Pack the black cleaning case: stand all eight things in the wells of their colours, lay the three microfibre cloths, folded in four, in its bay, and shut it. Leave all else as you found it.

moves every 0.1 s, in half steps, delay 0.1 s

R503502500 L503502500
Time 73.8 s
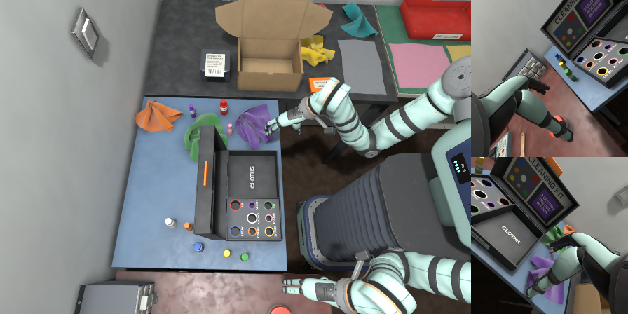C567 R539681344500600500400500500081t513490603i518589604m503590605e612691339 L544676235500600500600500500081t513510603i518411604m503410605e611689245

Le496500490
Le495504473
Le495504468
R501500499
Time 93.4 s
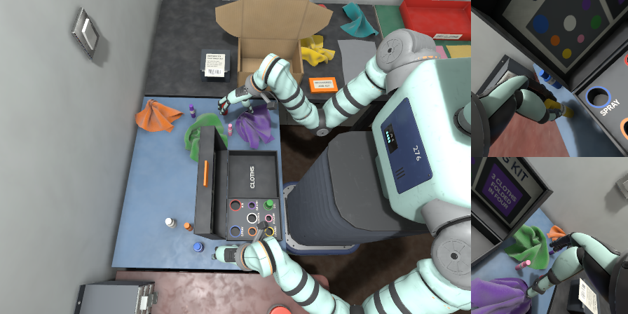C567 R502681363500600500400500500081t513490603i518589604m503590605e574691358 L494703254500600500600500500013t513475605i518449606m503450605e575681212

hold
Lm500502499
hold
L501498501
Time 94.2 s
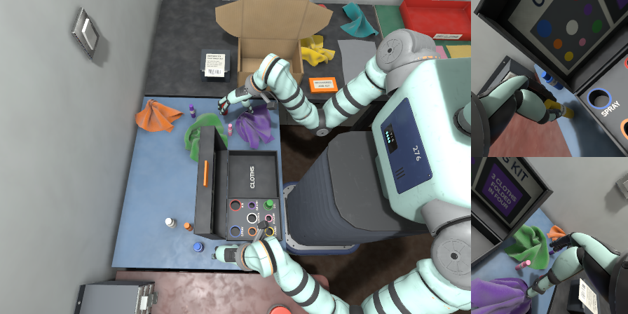C567 R502681363500600500400500500081t513490603i518589604m503590605e574691358 L494700254500600500600500500013t513475604i517449605m503450605e575681212

L504448501t501489497m500503499
L511450505t501488496i500508497
L524460512t501487496i500509497m500504498
L543476522t502486496i499510497
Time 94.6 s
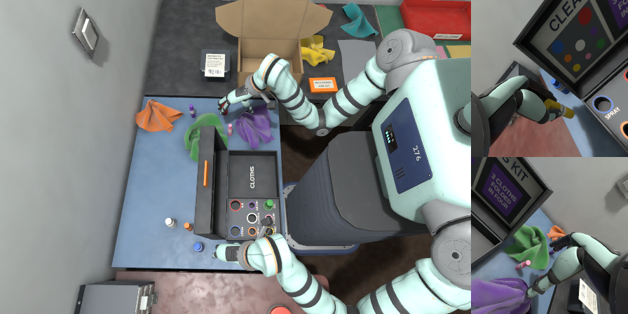C567 R502681363500600500400500500081t513490603i518589604m503590605e574691358 L495690254500600500600500500012t513474604i518449605m503450605e571679212

L561490528
L570498534t502484495i499511496m501505498e519516507
L573502537
L574504538
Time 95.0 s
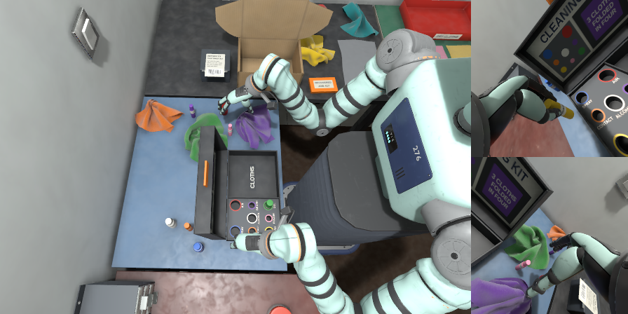C567 R502681363500600500400500500081t513490603i518589604m503590605e574691358 L509687261499600500600501500012t513474604i518450606m503450605e574681213

L574506535
L566510532
L553516526
L536520518
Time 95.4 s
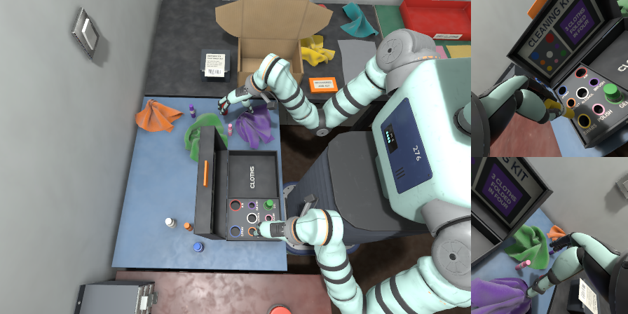C567 R502681363500600500400500500081t513490603i518589604m503590605e574691358 L524688269499600500600501500012t513474604i518450605m504450605e580687217

L517522508
L506520503
L503514500
L503510500
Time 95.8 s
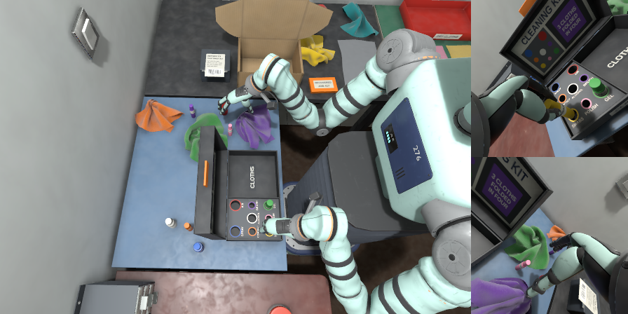C567 R502681363500600500400500500081t513490603i518589604m503590605e574691358 L527692270499600500600501501012t513474604i518450605m504450605e584688217

hold
hold
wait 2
L501506501
L501510501
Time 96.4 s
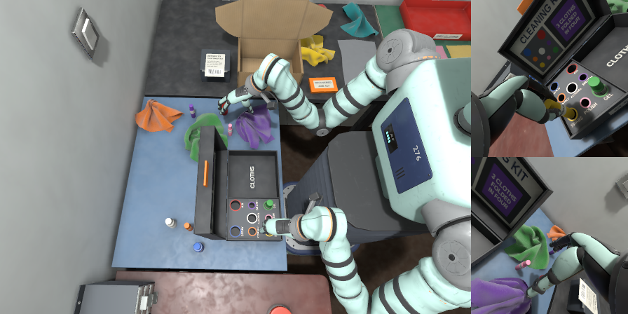C567 R502681363500600500400500500081t513490603i518589604m503590605e574691358 L527692270500600500600500500012t513474604i518450605m504450605e585688217

L501512499t503484495i499512496m500505498
L503514500
L503518500
L501520501
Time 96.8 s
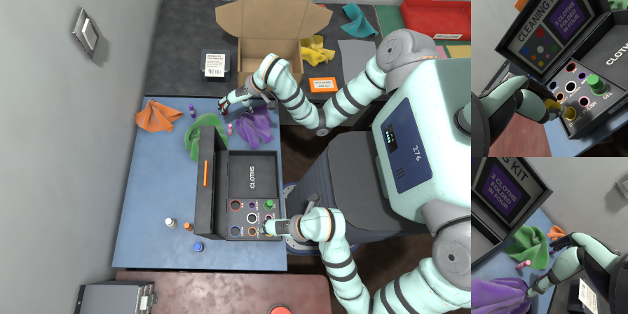C567 R502681363500600500400500500081t513490603i518589604m503590605e574691358 L527695270500600500600500501011t513474604i518450606m504450605e586688215

L501520501
L503518500
L503518500
L503516500
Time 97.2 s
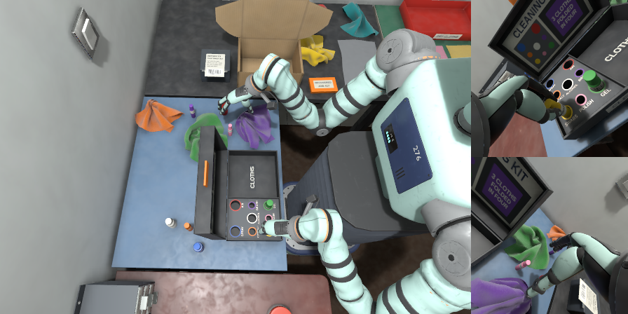C567 R502681363500600500400500500081t513490603i518589604m503590605e574691358 L527699270500600500600500500011t514474604i518450606m504450605e587687213

L503514500
L501510501
L501506501
L501504501
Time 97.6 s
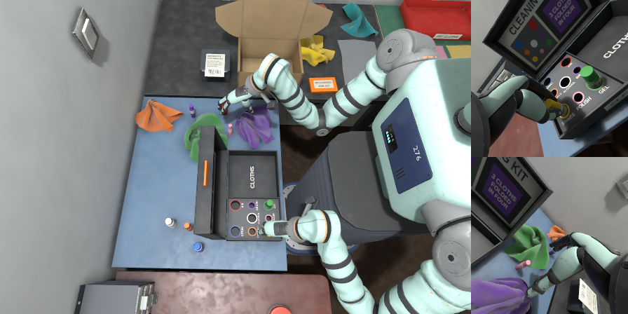C567 R502681363500600500400500500081t513490603i518589604m503590605e574691358 L527701270500600500600500500011t514474604i518450606m504450605e588687212

hold
hold
Lt502488496i499509496m500503498
Lt501496499i500503499m500501500
Lt500501500i500499500m500499500
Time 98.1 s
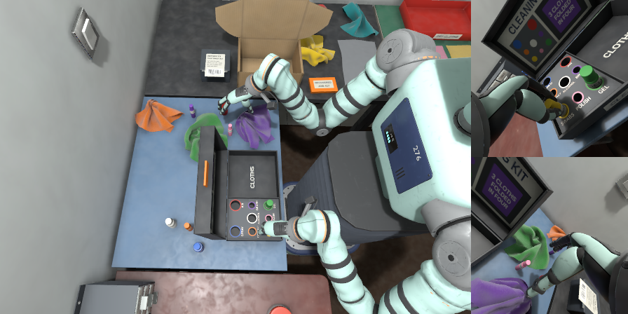C567 R502681363500600500400500500081t513490603i518589604m503590605e574691358 L527702270500600500600500500011t514474604i518450606m504450605e588687212

Lt500501500i500499500m500498500
Lt500502500i500498500m500498500
Lt500502500i500498500m500497500
Lt500505500i500493500m500494500
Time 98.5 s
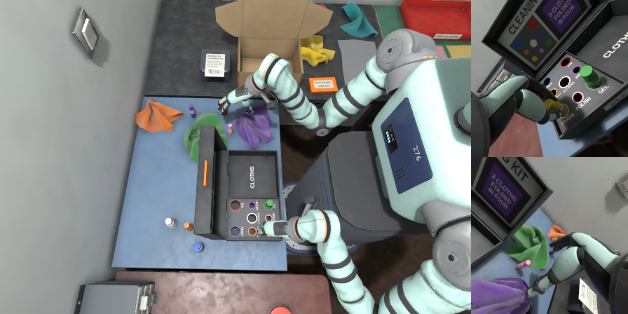C567 R502681363500600500400500500081t513490603i518589604m503590605e574691358 L527702270500600500600500500015t514476605i519448606m504449605e588687212

Lt500510500i500488500m500489500
Lt499509500i499489499m500489500
Lt499506500
hold
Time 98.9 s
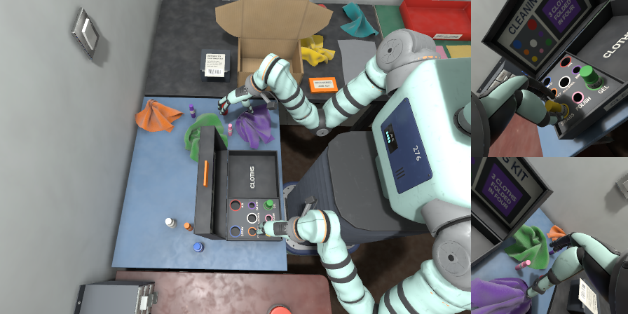C567 R502681363500600500400500500081t513490603i518589604m503590605e574691358 L527702270500600500600500500033t513484605i518438606m503439605e588687212

Li500499500
hold
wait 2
L503496500
L503488500e490498502
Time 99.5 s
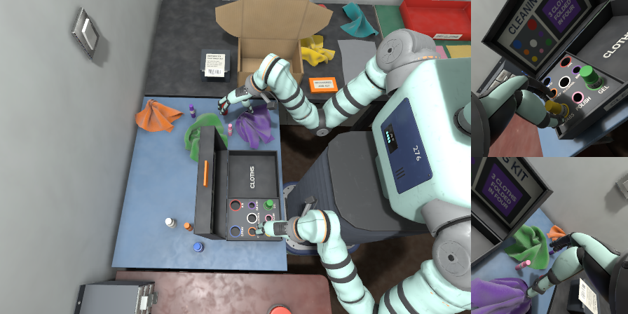C567 R502681363500600500400500500081t513490603i518589604m503590605e574691358 L527702270500600500600500500039t513486605i518435605m503436605e588687212

L500478500
L498470496
L493464487
L484464476
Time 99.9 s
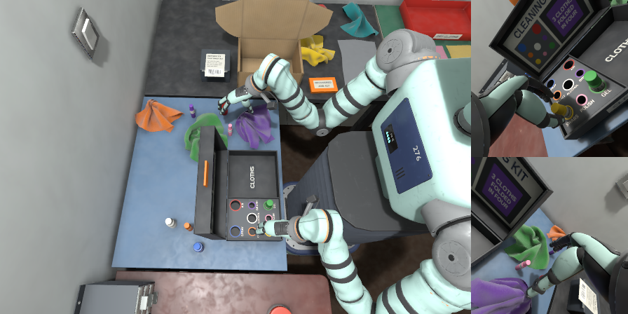C567 R502681363500600500400500500081t513490603i518589604m503590605e574691358 L527697270500600500600500500039t513486605i518435605m503435605e586687213

L474470464
L465476453
L466482454
L471488461
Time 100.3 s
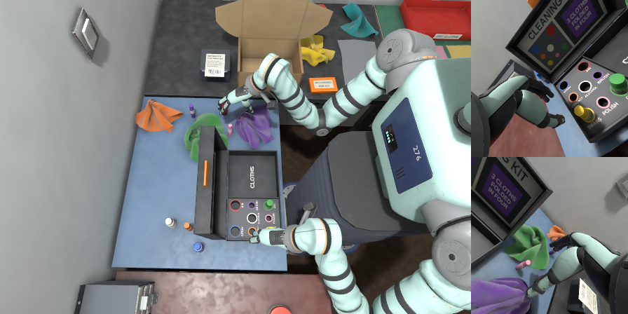C567 R502681363500600500400500500081t513490603i518589604m503590605e574691358 L521690262500600500600500500039t513486605i518435605m503435605e583684210

L481492474
L490496485
hold
L501500499
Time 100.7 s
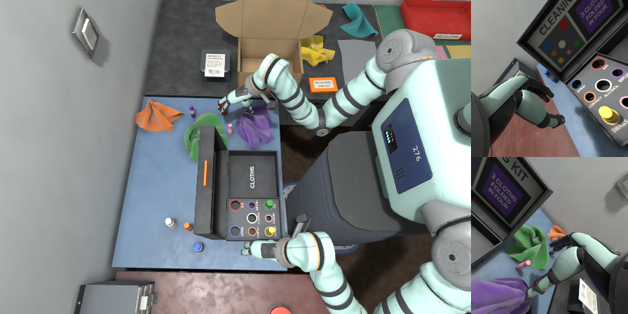C567 R502681363500600500400500500081t513490603i518589604m503590605e574691358 L516687256500600500600500500039t513486605i518435605m503435605e582681206

hold
hold
B501500500
B510497500
B523492500
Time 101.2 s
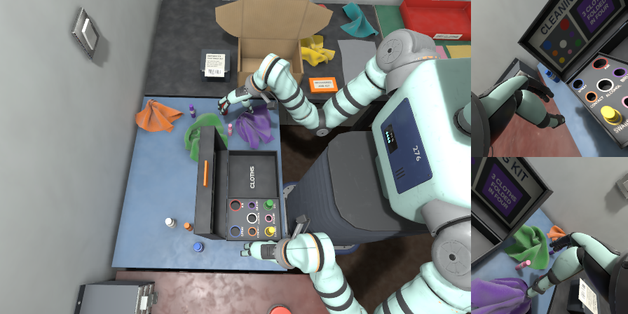C567 R502681363500600500400500500081t513490603i518589604m503590605e574691358 L516687255500600500600500500039t513486605i518435605m503435605e582681206

B532489500
B533489500
B525492500
hold
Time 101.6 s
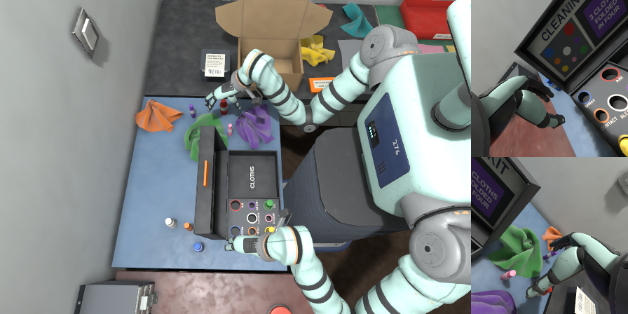C567 R489682367500600500400500500081t513490603i518589604m503590605e562691362 L503688260500600500600500500039t513486605i518435605m503435605e569681210

hold
hold
hold
hold
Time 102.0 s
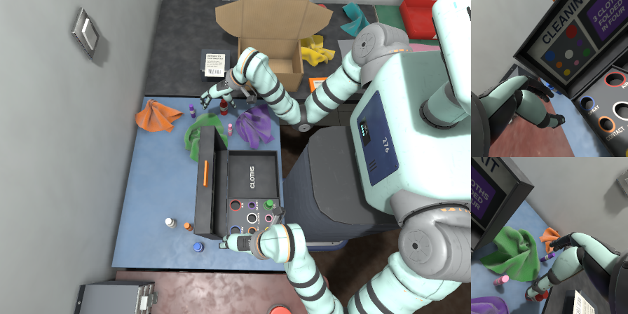C567 R488680367499600500400499500081t513490603i518589604m503590605e559691363 L503687260499600500600501500039t513486605i518435605m503435605e567681211

hold
hold
hold
L504500490501502501500
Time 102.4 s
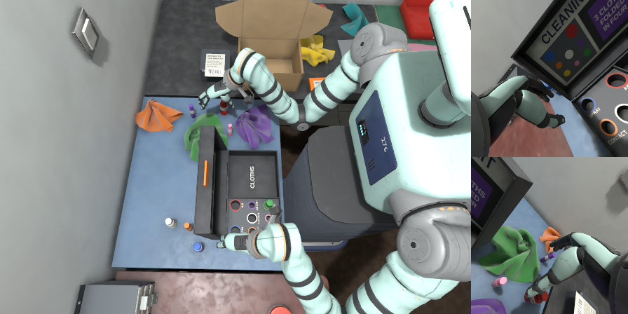C567 R486681368501600500400501500081t513490603i518589604m503590605e559691363 L501688260500600500600500500039t513486605i518435605m503435605e567681211

L497502483503504500500
L487504471506506500500
L478506459507510498500
L471506461508518500500
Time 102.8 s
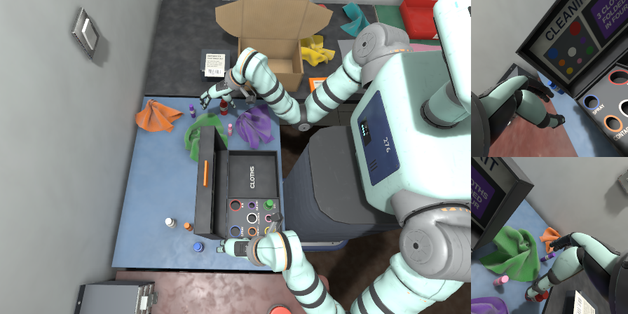C567 R487681368500600500400500500081t513490603i518589604m503590605e559691363 L500687256500600503600500498039t513486605i518435605m503435605e569679208

L462506467508524500500
L457506476508528500500
R501502501 L453506483508528500500
L449508490508528500500
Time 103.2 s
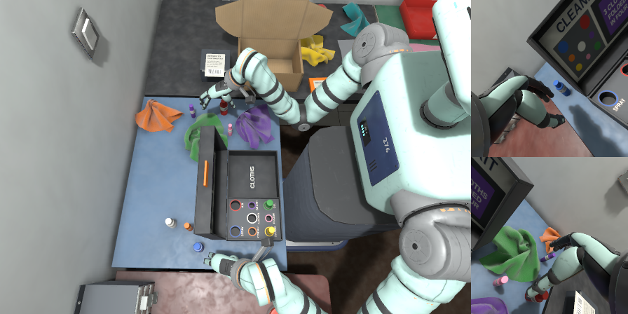C567 R487681368500600500400500500081t513490603i518589604m503590605e559691363 L491689249502600509598500480039t513486605i518435605m503435605e570675203

L446508498506530500500
L445508511503528500500e447494527
L447510524501526501500
L462512531499518501500
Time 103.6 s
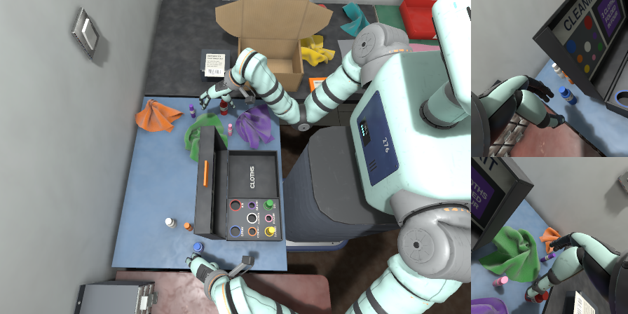C567 R487681368500600500400500500081t513490603i518589604m503590605e559691363 L479690248506599513591500459039t513486605i518435605m503435605e561673206

L480512536499510501500
L492510534
L499508530
L502506521
